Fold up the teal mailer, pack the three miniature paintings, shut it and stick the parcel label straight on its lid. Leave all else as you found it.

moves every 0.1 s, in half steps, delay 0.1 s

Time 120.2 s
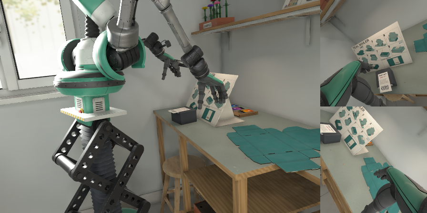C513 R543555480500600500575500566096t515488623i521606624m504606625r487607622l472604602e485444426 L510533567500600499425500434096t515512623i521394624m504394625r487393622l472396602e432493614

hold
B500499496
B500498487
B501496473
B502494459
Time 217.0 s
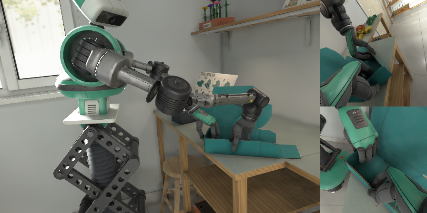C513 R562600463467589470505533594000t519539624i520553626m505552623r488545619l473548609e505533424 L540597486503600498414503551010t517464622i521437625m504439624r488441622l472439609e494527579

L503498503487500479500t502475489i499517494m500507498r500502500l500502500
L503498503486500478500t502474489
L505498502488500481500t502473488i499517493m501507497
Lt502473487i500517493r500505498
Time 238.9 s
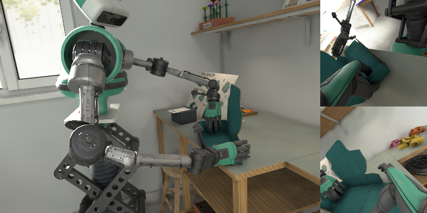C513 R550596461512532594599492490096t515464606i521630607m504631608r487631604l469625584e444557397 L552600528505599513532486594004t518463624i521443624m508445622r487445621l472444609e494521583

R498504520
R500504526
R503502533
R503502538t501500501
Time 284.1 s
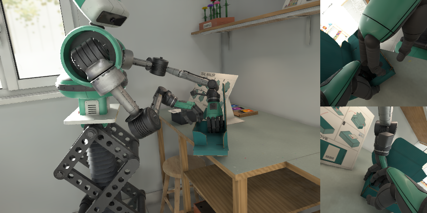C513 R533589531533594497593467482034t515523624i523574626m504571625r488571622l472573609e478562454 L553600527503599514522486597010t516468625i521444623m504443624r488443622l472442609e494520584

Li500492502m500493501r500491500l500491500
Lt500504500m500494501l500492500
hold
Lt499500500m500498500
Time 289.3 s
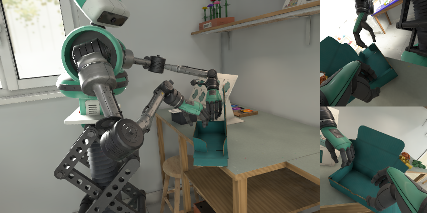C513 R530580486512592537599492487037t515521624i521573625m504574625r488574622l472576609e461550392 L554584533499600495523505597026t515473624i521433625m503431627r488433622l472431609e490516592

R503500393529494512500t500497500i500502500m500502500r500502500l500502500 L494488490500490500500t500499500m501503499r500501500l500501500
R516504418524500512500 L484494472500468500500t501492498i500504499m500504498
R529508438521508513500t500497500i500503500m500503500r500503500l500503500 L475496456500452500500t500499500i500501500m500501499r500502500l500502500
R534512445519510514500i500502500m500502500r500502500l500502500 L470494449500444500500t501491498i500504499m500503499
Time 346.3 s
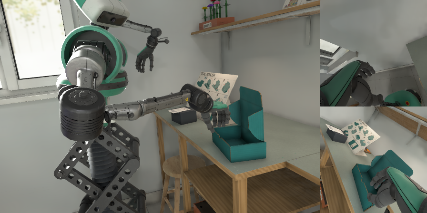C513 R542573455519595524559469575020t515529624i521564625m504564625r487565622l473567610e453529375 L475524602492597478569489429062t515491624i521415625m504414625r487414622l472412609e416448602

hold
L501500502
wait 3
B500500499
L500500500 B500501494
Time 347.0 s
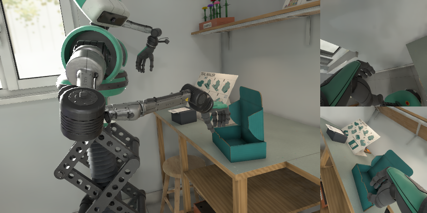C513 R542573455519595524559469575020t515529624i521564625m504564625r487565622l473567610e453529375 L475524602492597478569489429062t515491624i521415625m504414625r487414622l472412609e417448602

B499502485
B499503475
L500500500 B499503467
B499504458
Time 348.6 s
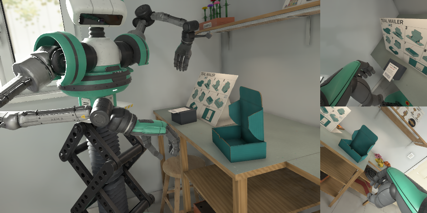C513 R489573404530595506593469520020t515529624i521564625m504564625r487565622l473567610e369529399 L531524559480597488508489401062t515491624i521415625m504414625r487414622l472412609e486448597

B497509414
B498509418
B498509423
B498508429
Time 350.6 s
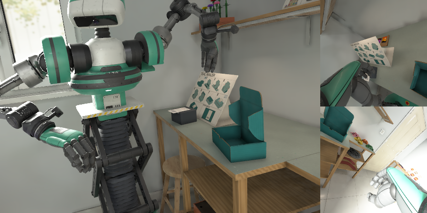C513 R439573397529595491591469473020t515529624i521564625m504564625r487565622l473567610e332529451 L552524513476597499459489409062t515491624i521415625m504414625r487414622l472412609e530448568

B499507494
B499505496
hold
B500501499
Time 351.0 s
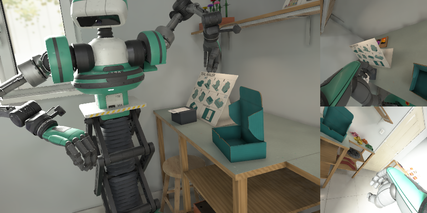C513 R440573399529595491591469472020t515529624i521564625m504564625r487565622l473567610e333529454 L554524513476597499458489410062t515491624i521415625m504414625r487414622l472412609e533448568

hold
B500502498
B499503498
B499504497
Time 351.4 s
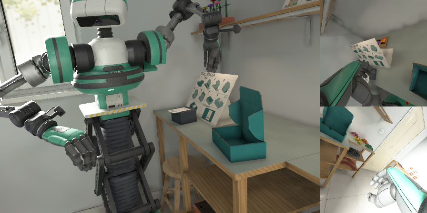C513 R440573399529595491591469471020t515529624i521564625m504564625r487565622l473567610e334529455 L554524512476597499458489410062t515491624i521415625m504414625r487414622l472412609e534448568

B499504496
B499504495
B499505495
B499505496
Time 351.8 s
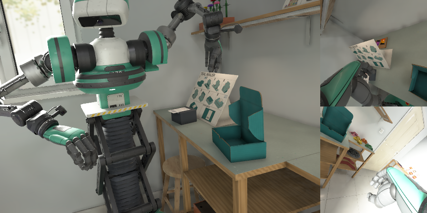C513 R440573400529595490590469470020t515529624i521564625m504564625r487565622l473567610e334529456 L555524512476597500457489411062t515491624i521415625m504414625r487414622l472412609e535448568

B500506495
B499505495
B499505495
B499505496
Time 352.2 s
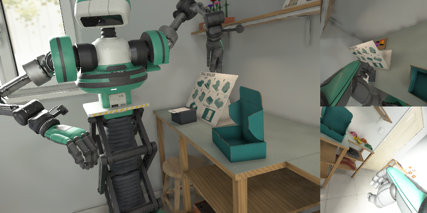C513 R440573401529595490590469469020t515529624i521564625m504564625r487565622l473567610e335529460 L557524512476597500455489411062t515491624i521415625m504414625r487414622l472412609e538448568

B500505496
B499504497
B499503497
B500500500
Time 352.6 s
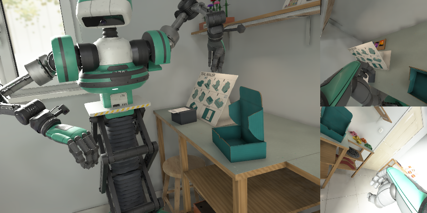C513 R440573402529595490590469468020t515529624i521564625m504564625r487565622l473567610e336529461 L558524512476597500455489412062t515491624i521415625m504414625r487414622l472412609e540448568

hold
hold
hold
hold
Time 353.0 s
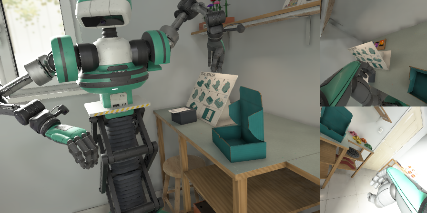C513 R440573402529595490590469468020t515529624i521564625m504564625r487565622l473567610e336529461 L558524512476597500455489412062t515491624i521415625m504414625r487414622l472412609e539448568

hold
hold
hold
hold
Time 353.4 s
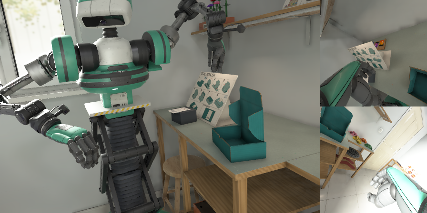C513 R440573402529595490590469468020t515529624i521564625m504564625r487565622l473567610e336529461 L558524512476597500455489412062t515491624i521415625m504414625r487414622l472412609e539448568

hold
hold
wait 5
B500499501
B501496503
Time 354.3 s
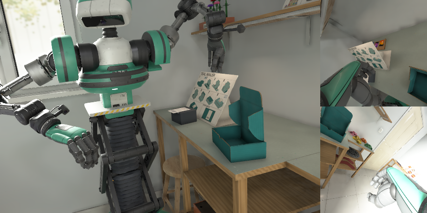C513 R440573402529595490590469468020t515529624i521564625m504564625r487565622l473567610e336529461 L558524512476597500455489411062t515491624i521415625m504414625r487414622l472412609e539448568

B501494505
B501495505
B500501499
R502510502e500508498 L502510502e500510498
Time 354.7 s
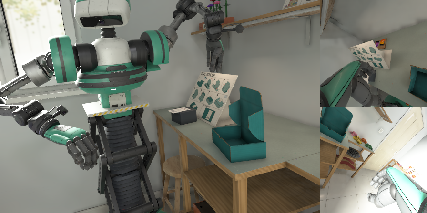C513 R439573401529595490590469469020t515529624i521564625m504564625r487565622l473567610e335529459 L556524511477597500456489411062t515491624i521415625m504414625r487414622l472412609e538448568

R504528504e500522496 L506530502e500526496
R504546502e498534494 L506546502e500542494
R498550496502500500500e498538492 L498548496502500500500e496546494
R496544496e496536492 L496540496e490544499
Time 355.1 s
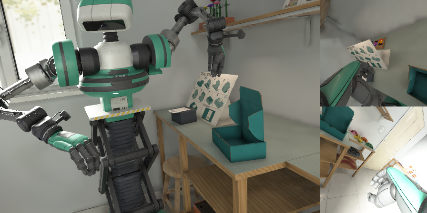C513 R440581401529595490590470469020t515529624i521564625m504564625r487565622l473567610e335535459 L558532512476597500455489411062t515491624i521415625m504414625r487414622l472412609e538455567

R498528500500500500500e496526494 L496528500500500500500e488534501
R502506502498500500500 L500510504498500500500
R502494502
hold
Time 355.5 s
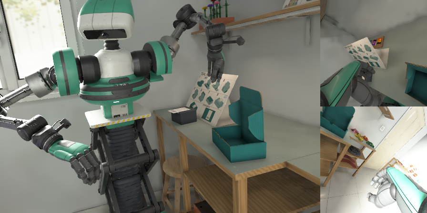C513 R440584401529595490590469469020t515529624i521564625m504564625r487565622l473567610e334539458 L557535511476597500455489411062t515491624i521415625m504414625r487414622l472412609e536459567

hold
hold
hold
E508500
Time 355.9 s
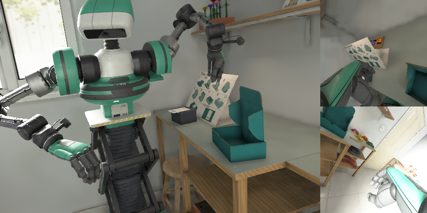C513 R440584401529595490590469469020t515529624i521564625m504564625r487565622l473567610e334538458 L557535512476597500455489411062t515491624i521415625m504414625r487414622l472412609e537459567

E528498
E557497
E590495
E620493
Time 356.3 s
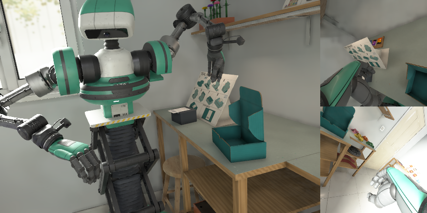C513 R440584401529595490590469469020t515529624i521564625m504564625r487565622l473567610e334538458 L557535512476597500455489411062t515491624i521415625m504414625r487414622l472412609e537459567

E644491
E662490
E671490
E672490
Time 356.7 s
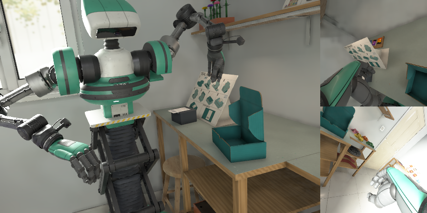C513 R440584401529595490590469469020t515529624i521564625m504564625r487565622l473567610e334538458 L557535512476597500455489411062t515491624i521415625m504414625r487414622l472412609e537459567

E665491
E649491
E626493
E596494
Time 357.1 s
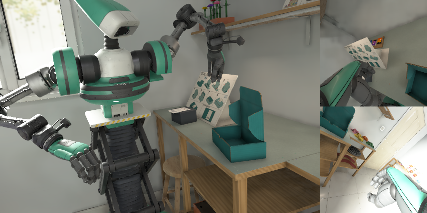C513 R440584401529595490590469469020t515529624i521564625m504564625r487565622l473567610e334538458 L557535512476597500455489411062t515491624i521415625m504414625r487414622l472412609e537459567

E562496
hold
hold
hold
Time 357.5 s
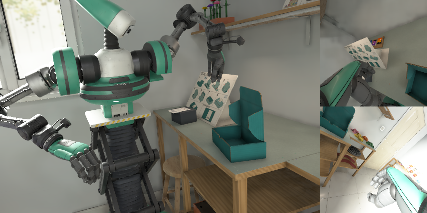C513 R440584401529595490590469469020t515529624i521564625m504564625r487565622l473567610e334538458 L557535512476597500455489411062t515491624i521415625m504414625r487414622l472412609e537459567

hold
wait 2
L526542522508486498500m500501500r500501500
L553578547516472498500
L581578573516460496500
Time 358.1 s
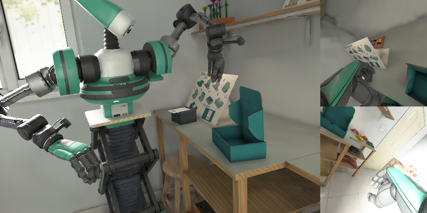C513 R440584401529595490590469469020t515529624i521564625m504564625r487565622l473567610e334538458 L559538513477597501458491410062t515492624i521415625m504415625r487414622l472412609e537459566

L597548581508458490500
L611534571504462488500
L621538551504468488500
L628550533508470490500
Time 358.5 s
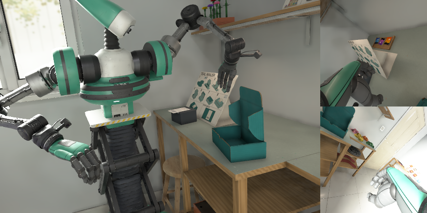C513 R440584401529595490590469469020t515529624i521564625m504564625r487565622l473567610e334538458 L580551528480598502486499401061t515492624i521415625m504415625r487415622l472412609e545463562

L628556527512470490500
L622560541514466490500
L613560561514464490500
L603558579512466488500
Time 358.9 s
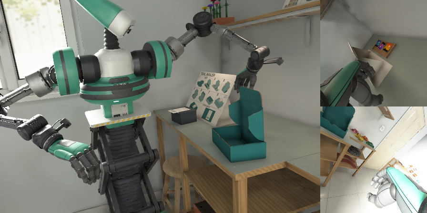C513 R440584401529595490590470469020t515529624i521564625m504564625r487565622l473567610e334538458 L605562536485599506508507401061t515492624i521415625m504415625r487415622l472412609e558477555

L595554589510472484500
L581548599504478482500
L563544609498484482500e510534510
L529542620492494484500e492494520
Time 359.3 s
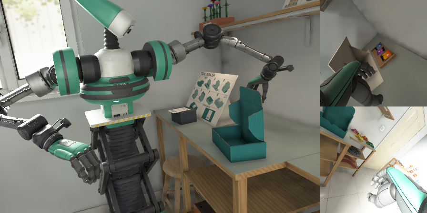C513 R440584401529595490590469469020t515529624i521564625m504564625r487565622l473567610e334538458 L623573554492599508527510404061t515492624i521415625m504415625r487415622l472412609e563490555

L499540630490500486500
L483536634490508490500
L481532630492512494500
L481524616494514498500
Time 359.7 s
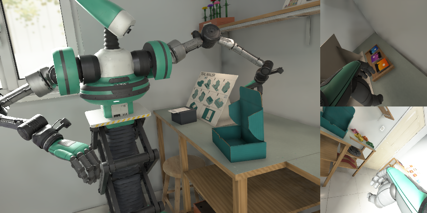C513 R440584401529595490590469469020t515529624i521564625m504564625r487565622l473567610e334538458 L623581580499600502526502403061t515492624i521415625m504415625r487415622l472412609e559485561

L479516602498512500500r500499500
L477510596500512500500
L473510594502512500500
L473510596502512500500
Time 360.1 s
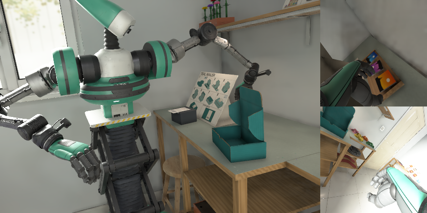C513 R440584401529595490590469469020t515529624i521564625m504564625r487565622l473567610e334538458 L619584600500600499517499402061t515492624i521415625m504415625r487414622l472412609e556483565

L477510590502510500500
L485506558500506500500
L494502522
hold
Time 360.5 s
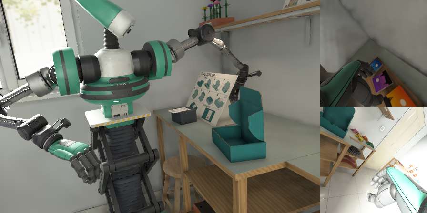C513 R440584401529595490590469469020t515529624i521564625m504564625r487565622l473567610e334538458 L615586615500600499511499401061t515492624i521415625m504415625r487414622l472412609e555484568

hold
hold
L504524510500502502500
L506548520500502504500r500501500
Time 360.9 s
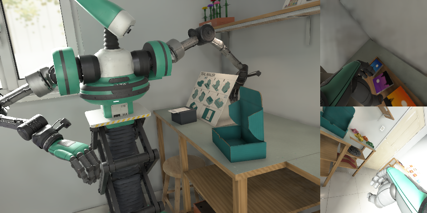C513 R440584401529595490590469469020t515529624i521564625m504564625r487565622l473567610e334538458 L615586615500600500511500401061t515492624i521415625m504415625r487414622l472412609e556485568

L506560520500502504500
L506552516500502504500
L504538508
L500528502
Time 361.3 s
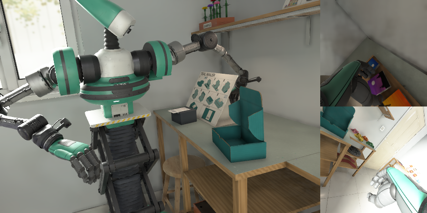C513 R440584401529595490590470469020t515529624i521564625m504564625r487565622l473567610e334538458 L616596618497600499510500401061t515492624i521415625m504415625r487415622l472412609e558493568

L498520502
L498518500
L502510500
L500510498
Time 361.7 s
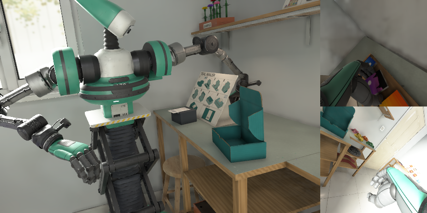C513 R440584401529595490590469469020t515529624i521564625m504564625r487565622l473567610e334538458 L616600619497600500510500400061t515492624i521416625m504415625r487415622l472412609e560498568

hold
hold
L500506498t500497500i500501500m500502500r500502500l500502500
L500500498t500493500i500504500r500507500l500507500
Lt501486499i500507500m500503500
